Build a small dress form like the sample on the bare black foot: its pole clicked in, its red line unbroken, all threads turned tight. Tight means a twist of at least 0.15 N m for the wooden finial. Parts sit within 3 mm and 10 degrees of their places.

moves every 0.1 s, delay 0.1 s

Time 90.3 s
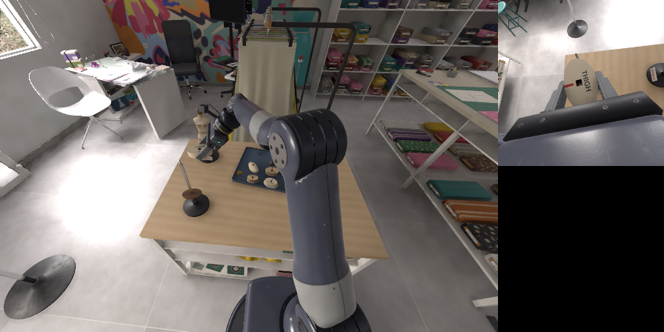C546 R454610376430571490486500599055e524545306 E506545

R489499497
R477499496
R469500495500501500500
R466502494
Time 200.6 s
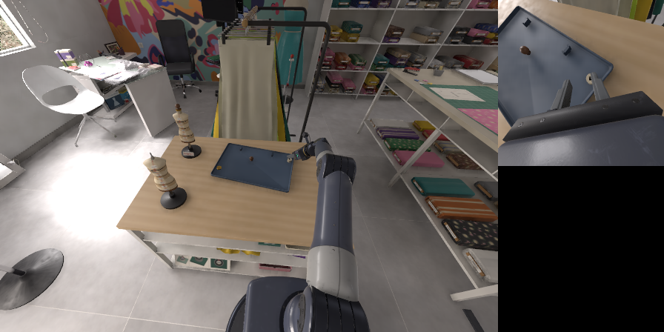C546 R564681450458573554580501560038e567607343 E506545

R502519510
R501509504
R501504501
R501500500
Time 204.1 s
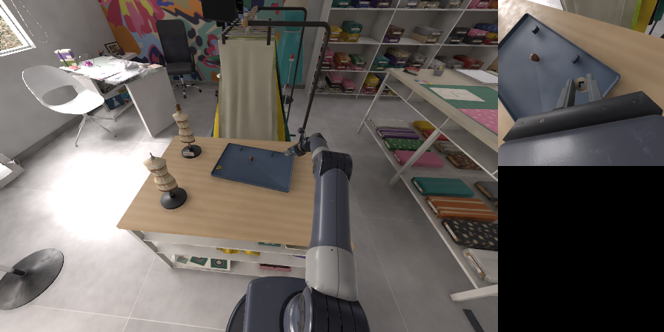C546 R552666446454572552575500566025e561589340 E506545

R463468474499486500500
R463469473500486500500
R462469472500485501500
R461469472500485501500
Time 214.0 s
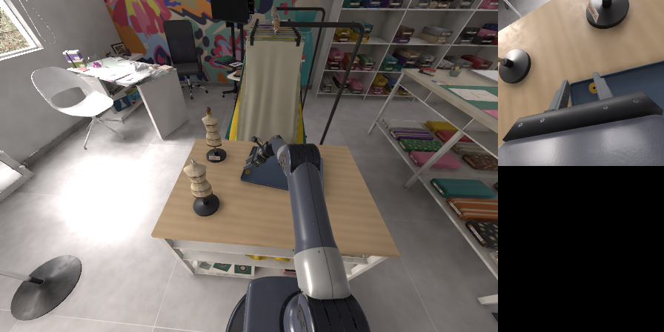C546 R498681428435573518528501596045e539595344 E506545

R506523508
R503512503500501500500
R501503500
hold
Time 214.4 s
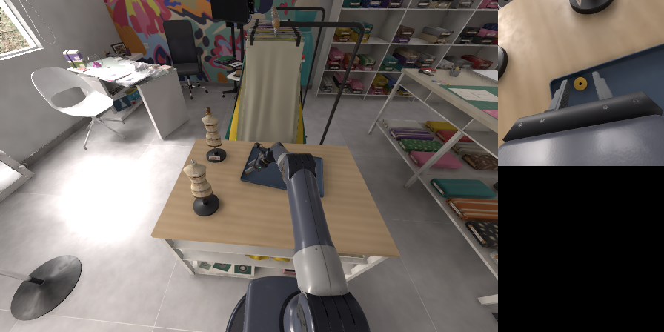C546 R500688430435573520530500595045e540602345 E506545

hold
R500499499
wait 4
R500499499
hold
hold
R500499499
hold
R500499499500500500497
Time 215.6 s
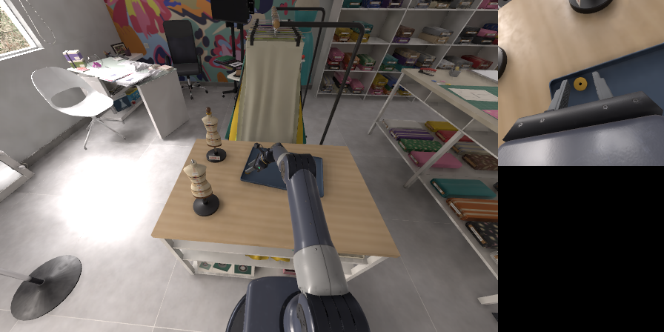C546 R500688430435573520530500595045e540601345 E506545

R498499498500504500500
R496500498500508500500
R496501498501510500500
R497504499501511500500
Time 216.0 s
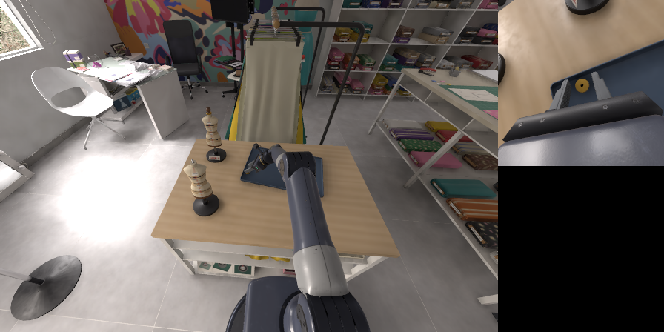C546 R498689430437573526539500592042e538597344 E506545

R498509499500509499500
R499512499500505500500
R500510499500502500500
R501504499
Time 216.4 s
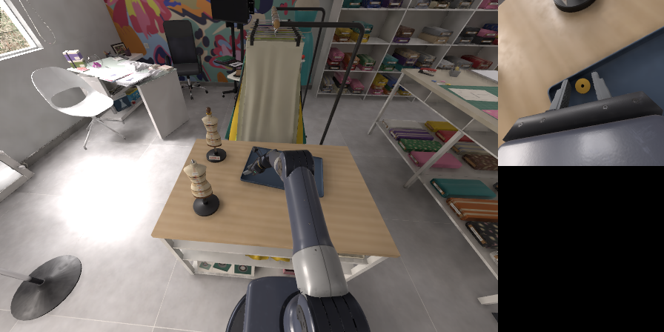C546 R497693429440574532547500588042e537597344 E506545

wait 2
R501500499
R501501499500500500460
R501501499500500500460
R500501498500500500460
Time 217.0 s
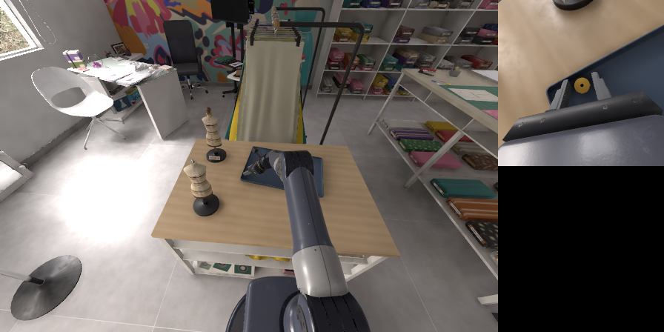C546 R498693430440573533547499588035e537598344 E506545

hold
hold
hold
R500499499
R500488499
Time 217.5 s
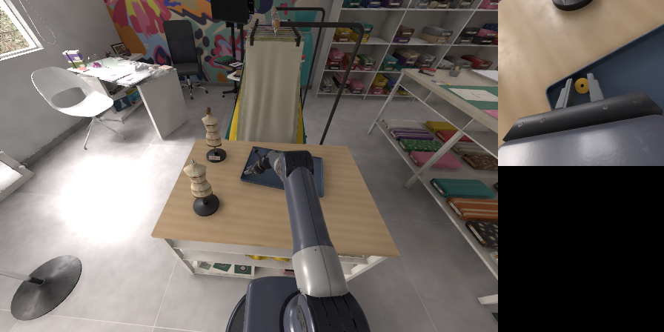C546 R498693429440574532547500588027e537597344 E506545

R499474498
R496461494
R493456489500499500500
R488455483499498500500
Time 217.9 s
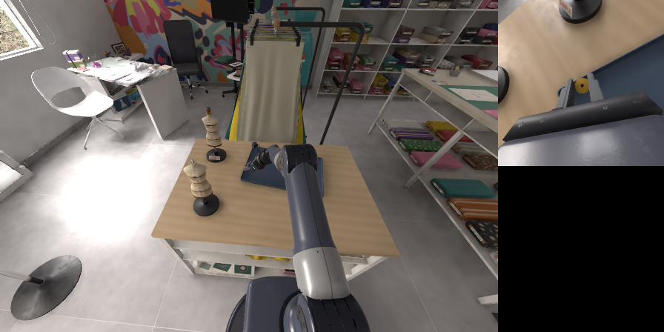C546 R495676426440574532547499588027e536585340 E506545

R483458477499497500500
R479460472500497500500
R478462470500497500500
R477463470500497500500
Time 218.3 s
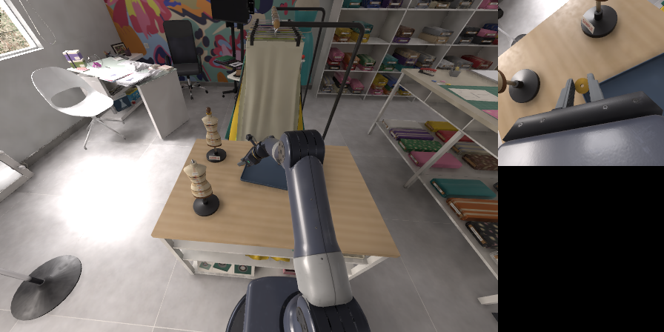C546 R486659414439574529543500590027e532568331 E506545

R477463469500496500500
R477464469500496501500
R477465469499497501500
R476465468499497500500
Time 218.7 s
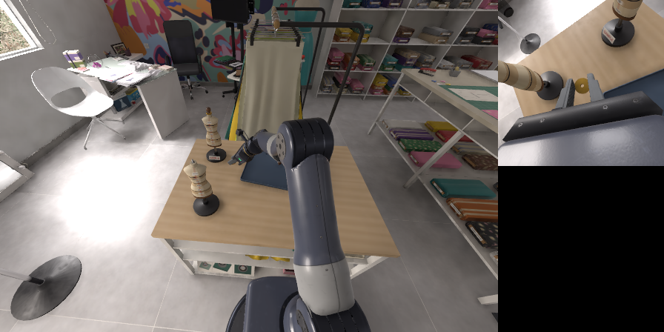C546 R475644401437573526539500592027e529554319 E506545

R475466467500496500500
R476467467500496500500
R476466467500496500500
R476466467500497500500
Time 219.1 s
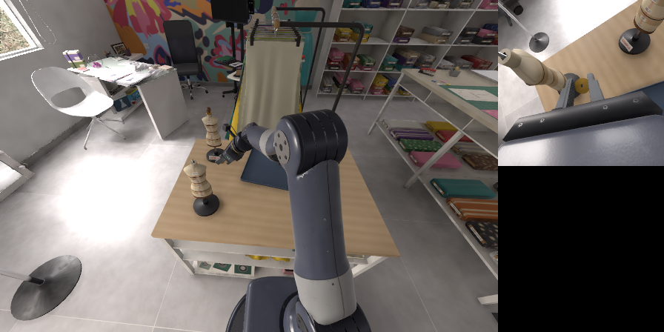C546 R464629387436574523534500594027e526544306 E506545

R476468467500497500500
R476468468500497500500
R478470470500497500500
R482476476
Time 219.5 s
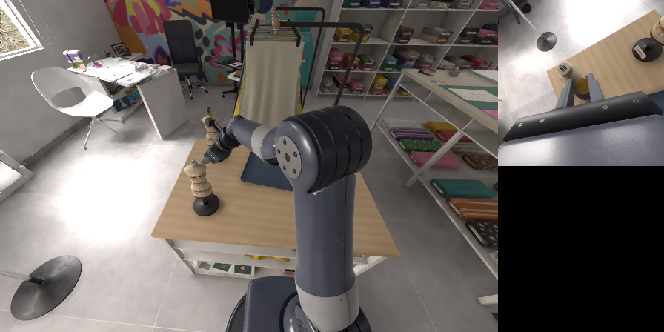C546 R453616373436574521530499595027e525537294 E506545

R488483483
R494490490
R498496495
hold
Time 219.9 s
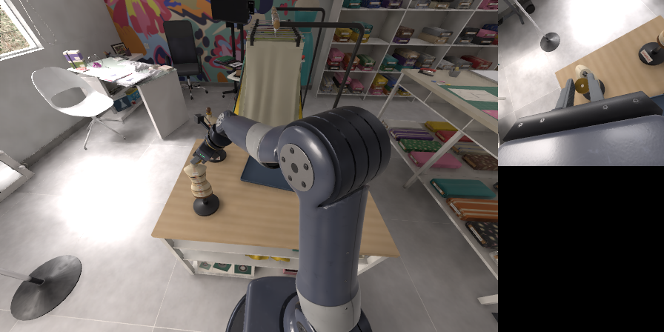C546 R451613370436574520530500595027e525536289 E506545

hold
R501498500
hold
hold
hold
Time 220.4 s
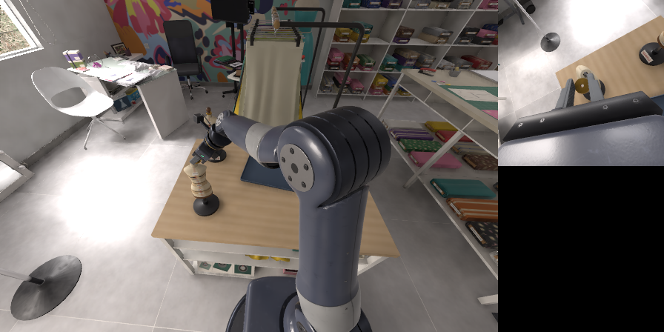C546 R451612370436574520530500595027e525536289 E506545

hold
hold
R502500499
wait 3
R494499504
R488500509
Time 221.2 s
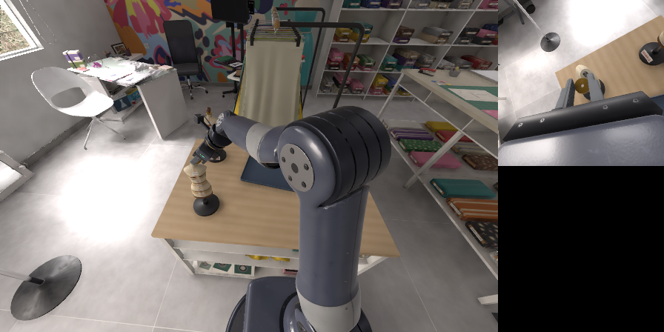C546 R450612371435574520530500595027e525536290 E506545

R487503510
R489504508
R494506504500500501500
R499506501
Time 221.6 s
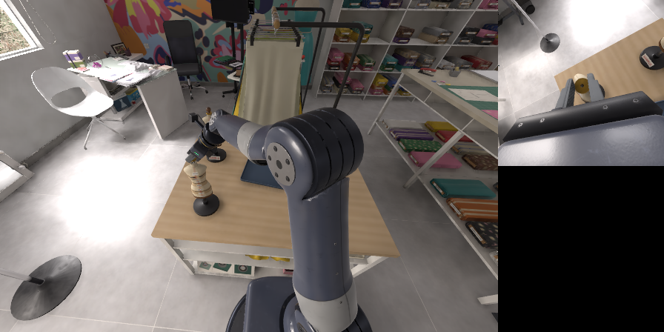C546 R445615374435573520529500596027e521539294 E506545

R502504499
hold
hold
hold
R501502500
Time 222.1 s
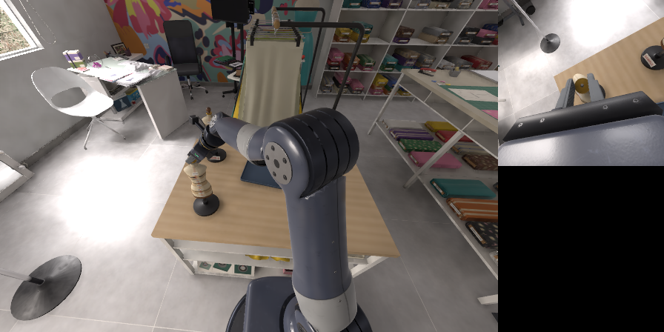C546 R445616374435573520530500596027e521539295 E506545

R501505500
R501506499
R501505499
R501503499
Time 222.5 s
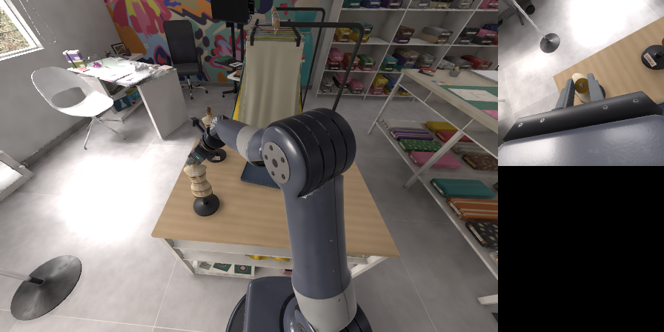C546 R445618374435573520530500596027e521540296 E506545

hold
R501503499
hold
R501503499499500499518
hold
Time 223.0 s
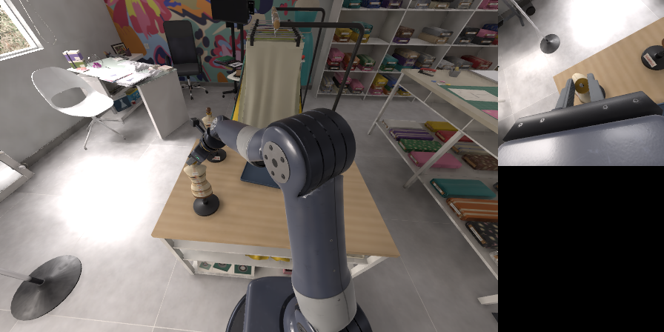C546 R445619374435573520530500595032e521540296 E506545

hold
hold
R503498498
R512493495
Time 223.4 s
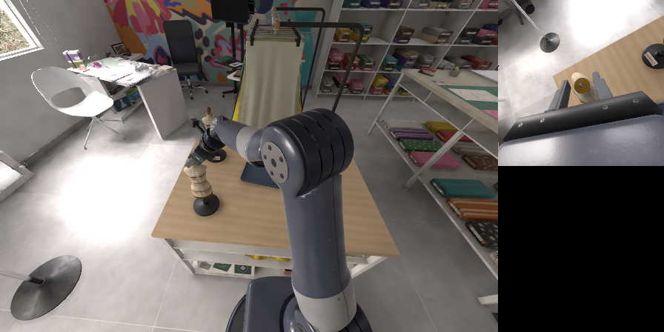C546 R445619374435574520530500596045e521540296 E506545

R524488493
R536486493
R543489497
R545500508500502500500
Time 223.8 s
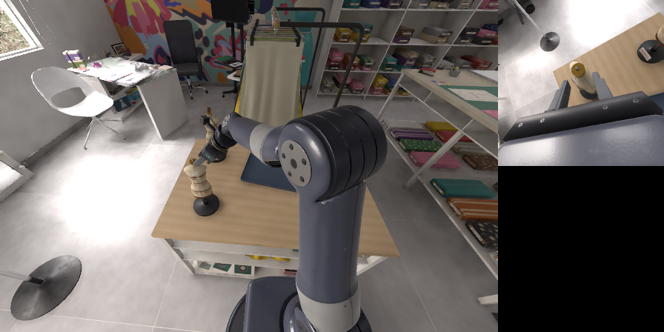C546 R459614372435574520530500595045e528536290 E506545

R545512519500505500497
R543519526500507500500
R540521528500508500500
R539523529500509500500
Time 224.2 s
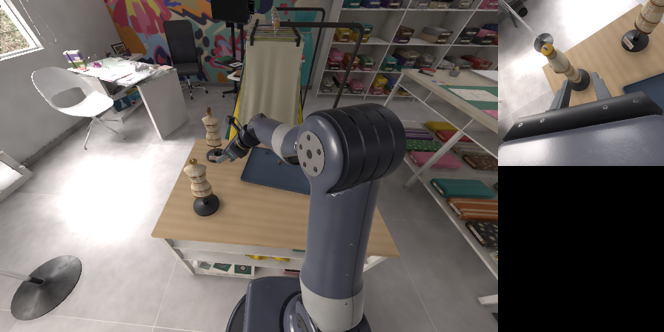C546 R480623384438573527540501592042e533537296 E506545

R539524529501510500500
R538524529501510500500
R537524529500509500500
R536525530500509500500
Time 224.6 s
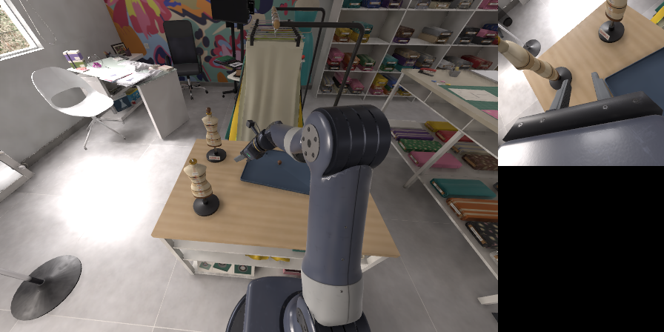C546 R496634398442573536553501585042e537543306 E506545

R536525529500509500500
R536525529501509499500
R535526530501510499500
R534527530500510500500
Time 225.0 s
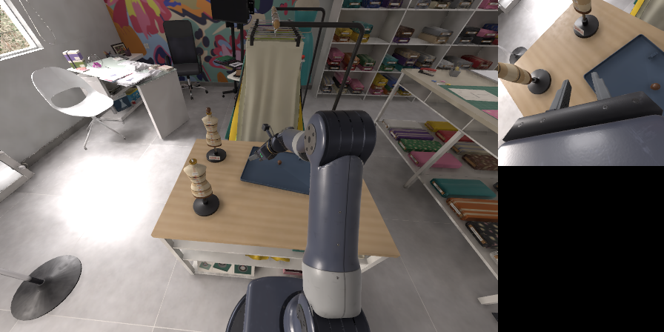C546 R512646412448573544564500577042e542551317 E506545

R535527529500509500500
R535527529501509500500
R534527529501509500500
R533528529501509500500
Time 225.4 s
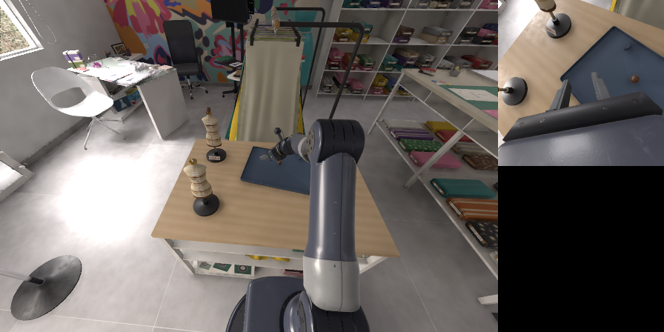C546 R525657423453573549573500569042e548562327 E506545

R533529529501510500500
R532529529500510500500
R532531529500509500500
R531532527501508500500
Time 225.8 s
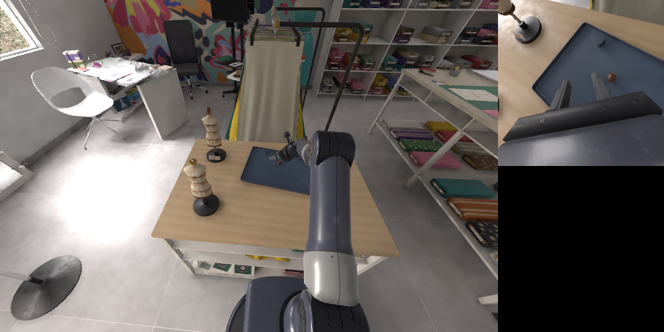C546 R539671437460573555582501558042e554578337 E506545

R527531524501507500500
R520526517
R512521510
R505512505
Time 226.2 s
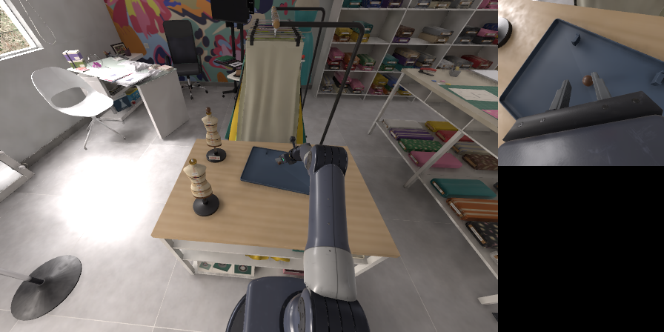C546 R548683445463573558585501553042e558592342 E506545

hold
R500499499
R500499499
hold
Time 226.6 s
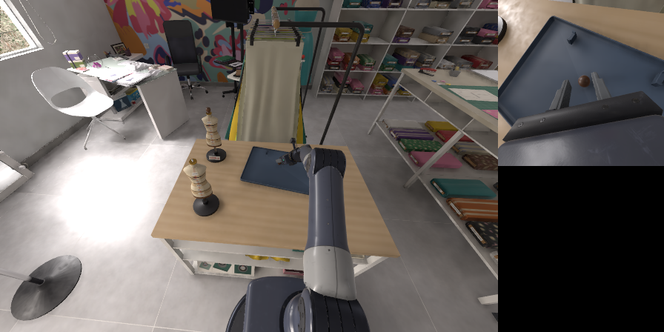C546 R548684445464573558585500553042e558594342 E506545

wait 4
R499499499
hold
hold
hold
R498505504
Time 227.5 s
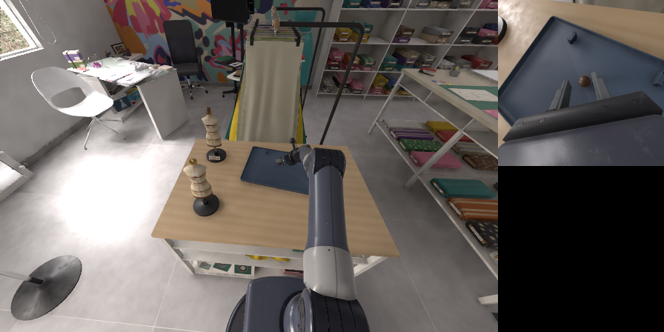C546 R548685446464573558585500553042e558594342 E506545

R497512509500500499500
R497517507
R499517502
R500511499
